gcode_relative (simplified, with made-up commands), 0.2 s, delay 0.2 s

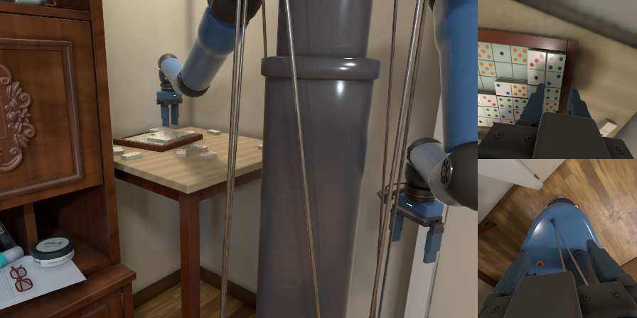R 154 -210 664, 0 0 -100, -76 -65 0, 94. L 536 643 836, 0 0 -100, 98 -21 0, 41. Base. Camera -712 -74 1078, 91 31 -26, 33 -94 2

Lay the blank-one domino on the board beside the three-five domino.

T2 G91 G1 X32.5 Y-37.7 Z0.6 A0.1 B0.1 C-4.5 S41.2
